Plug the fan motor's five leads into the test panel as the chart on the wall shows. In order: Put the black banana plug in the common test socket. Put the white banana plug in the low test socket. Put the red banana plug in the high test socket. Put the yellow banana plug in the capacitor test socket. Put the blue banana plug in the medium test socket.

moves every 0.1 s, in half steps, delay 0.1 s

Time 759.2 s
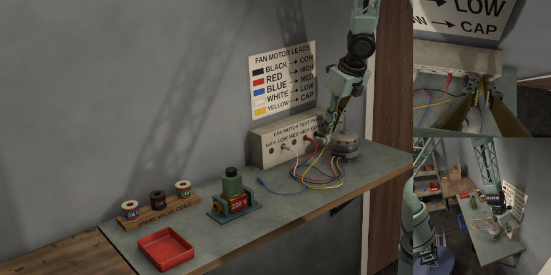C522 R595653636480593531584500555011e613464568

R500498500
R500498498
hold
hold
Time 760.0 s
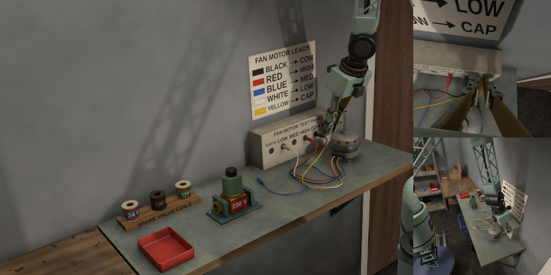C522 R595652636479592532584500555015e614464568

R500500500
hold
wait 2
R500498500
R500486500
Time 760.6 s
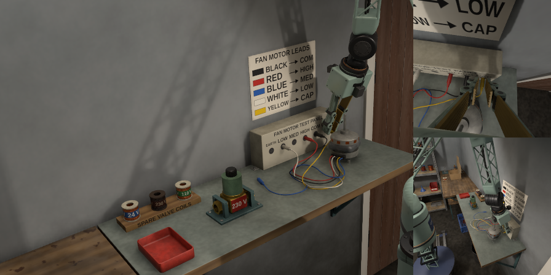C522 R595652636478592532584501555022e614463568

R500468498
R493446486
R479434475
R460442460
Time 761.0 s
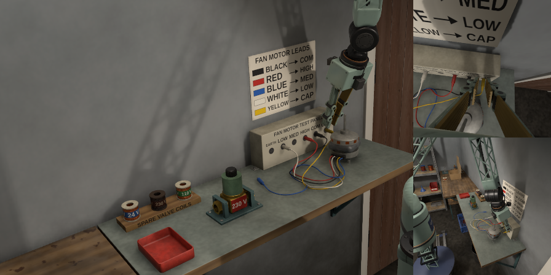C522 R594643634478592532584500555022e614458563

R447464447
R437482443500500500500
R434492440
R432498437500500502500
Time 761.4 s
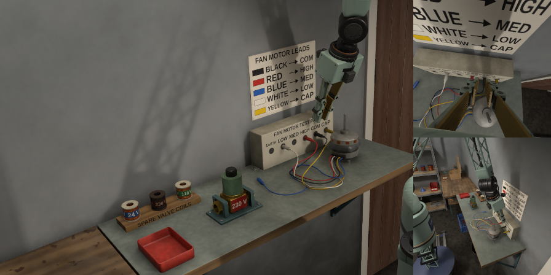C522 R582635623479592533584500554022e606449552

R432502437
R432506439500500502500
R429508441
R431510441499500504500
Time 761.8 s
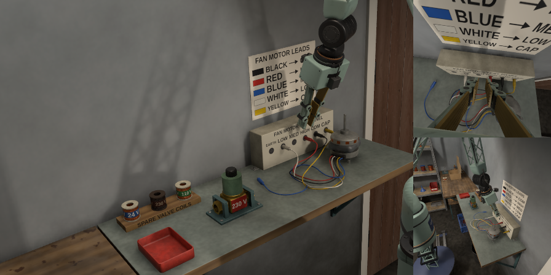C522 R567635610479592534584499554022e595446547

R431512441499500504500
R431514441
R431516443500500502500
R433516444502500502500
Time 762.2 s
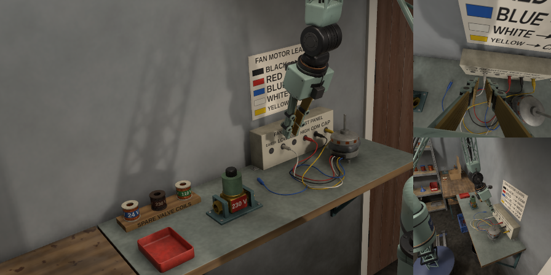C522 R552638598479591535585500553022e582446543

R431520443501500504500
R433524444501502504500
R434526448503504505500
R435532450506510508500
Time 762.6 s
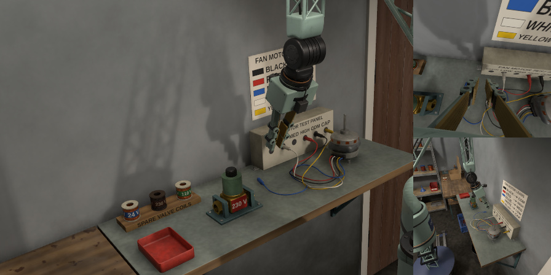C522 R538642586478590537586500551022e567448540

R443538454510516509500
R458544468509524506500
R474542480503528503500
R488532489500522500500
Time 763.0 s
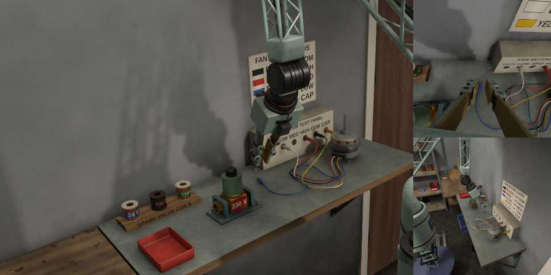C522 R527651577481587546593500538022e546458538

R497520497498512500500
R500510500
hold
hold
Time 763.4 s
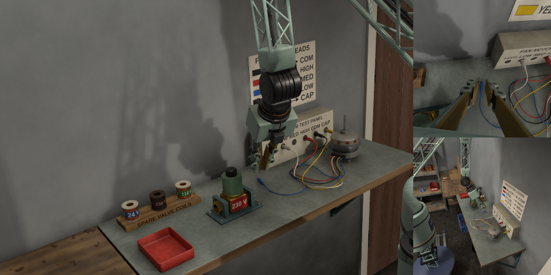C522 R526655576485587547595501530022e538463538

hold
R502510500
R502520498
R502532498500500498500
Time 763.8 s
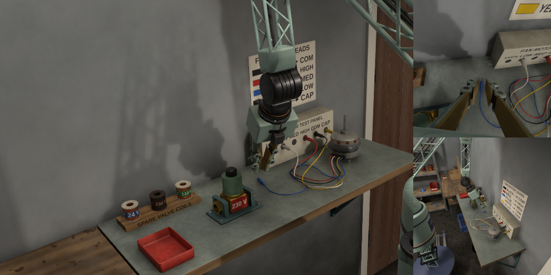C522 R526656576485587547595501530022e537464538

R503538497
R500538498
R500534500
R500522498
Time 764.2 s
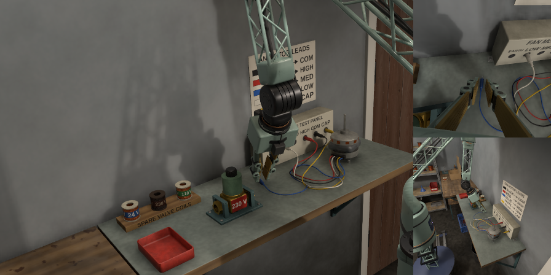C522 R526664576485587547595500530022e533472543

R500514498
hold
hold
R500502500500500500490
R500502500500500500490
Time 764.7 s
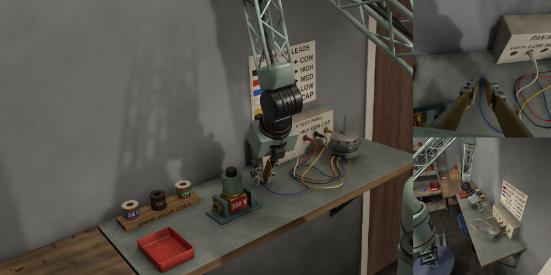C522 R526666576485587547595500530022e531475545

R500502500500500500490
hold
R500500500500500500488
hold
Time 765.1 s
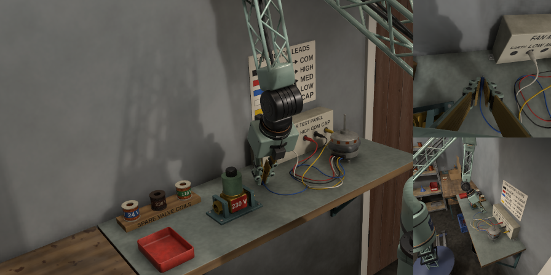C522 R526666576485587547595500530012e530475545

hold
hold
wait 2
R502484502
R505464505500498500500
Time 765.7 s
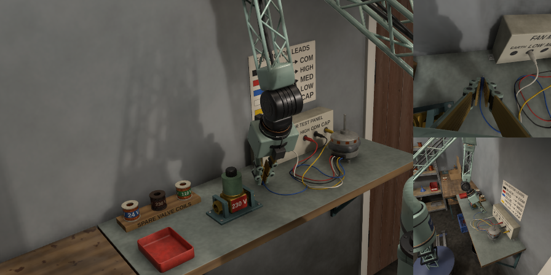C522 R526666576485587547595500530010e530475545

R520434513498490500500
R537416527498484500500
R556420542498482502500
R567436550500482502500
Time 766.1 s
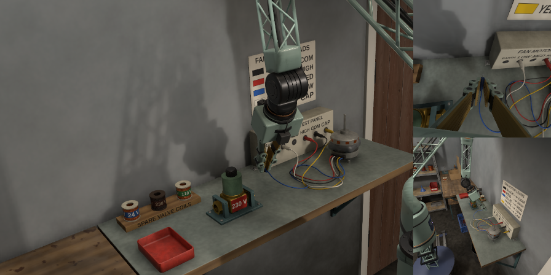C522 R530654579483587546593499536010e544462541

R575454558502484500500
R577468557502488500500
R577480559500488500500
R580496563500488500500
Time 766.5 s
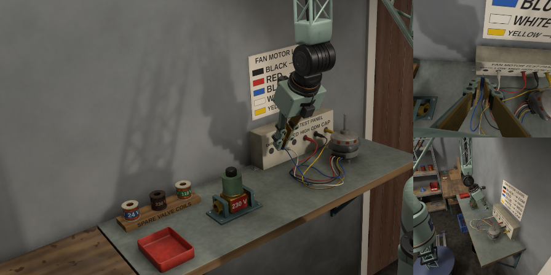C522 R546642590477587543588500547010e570451545

R583508566502488498500
R572526564504492499500
R552544551
R527546535502500498500
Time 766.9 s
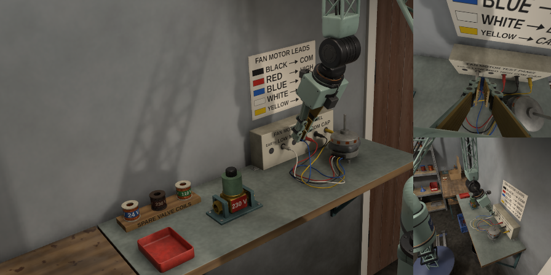C522 R563644604472587541583501555010e590453555

R505538522
R498520510
R495506503
hold
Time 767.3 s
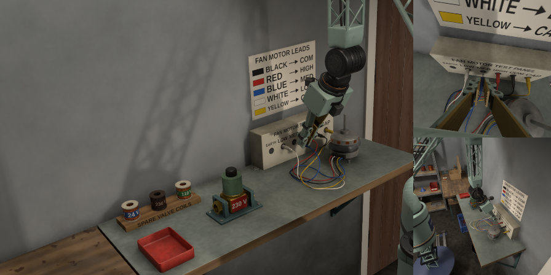C522 R567652610473587541583500556010e593461563

hold
hold
R497502503
R494502507
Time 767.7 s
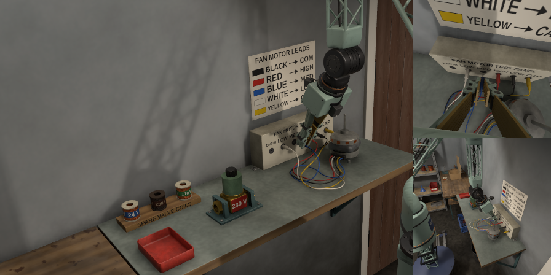C522 R566652610473587542583499555010e592461563

R491502510498500500500
R491500510
R491500512
R490500516
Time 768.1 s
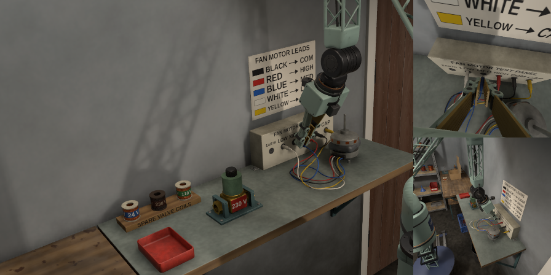C522 R565653611473588540583500555010e591461563

R490500516
R490502516
R487502520
R485504521
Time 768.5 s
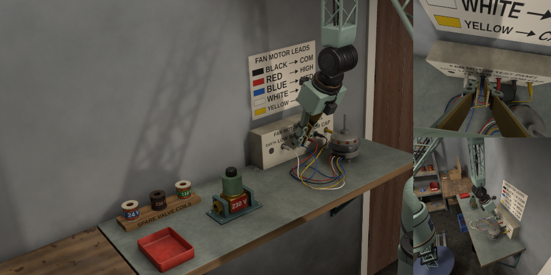C522 R564653613474588540583500555010e590462563

R487502520
R491502514
R496500507
R500498500
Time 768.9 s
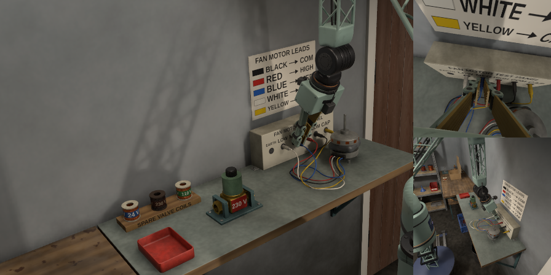C522 R563653614474588539583500555010e589462563

R500498498
R500498498
hold
hold
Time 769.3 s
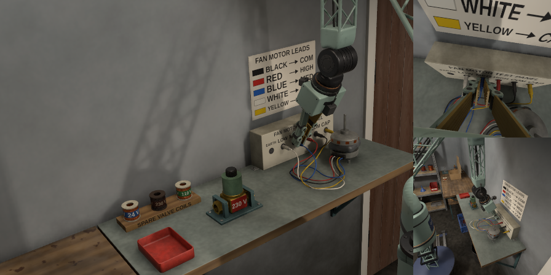C522 R563653614473587541583500555010e590462564

R500500498502500500529
hold
hold
hold
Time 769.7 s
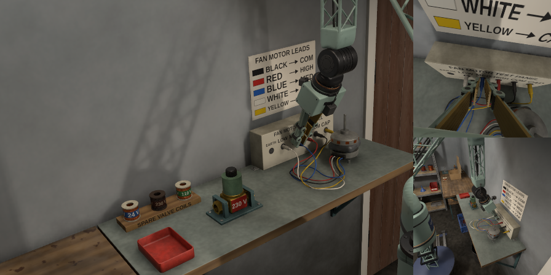C522 R563653614473587541583499555024e590462564

hold
hold
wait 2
R500496502
R500474500
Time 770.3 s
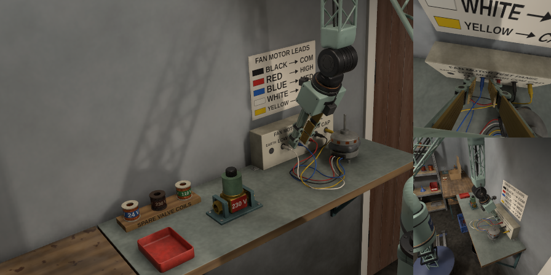C522 R563653614473587541583500555040e590462564

R503448497
R507416489502500502500
R510394484
R515394479505498505500
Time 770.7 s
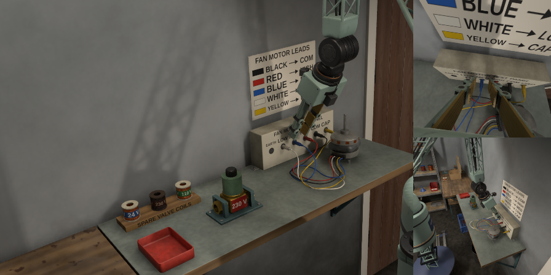C522 R564642613473587542583500555040e592453555

R515410479509498506500
R514440485507500506500
R507462487503500505500
R504484493
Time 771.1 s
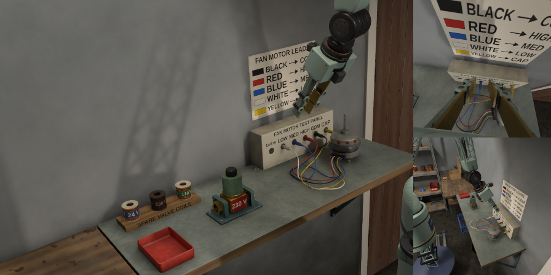C522 R567622609470584546583500555040e599438537

hold
hold
hold
hold
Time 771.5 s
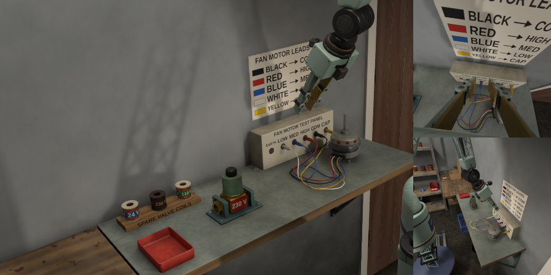C522 R567620608469583546583501556040e600437535

hold
hold
hold
hold
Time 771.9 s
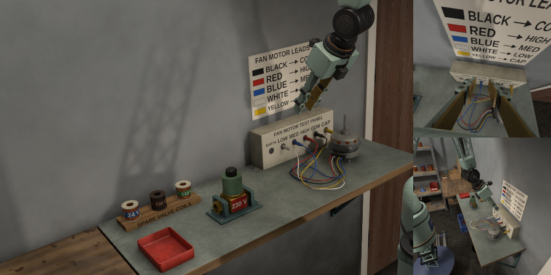C522 R568620608469583546583501556040e600437535

hold
hold
hold
hold
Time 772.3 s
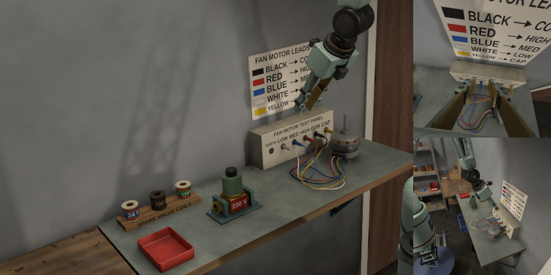C522 R568620608469583546583501556040e600437535

done
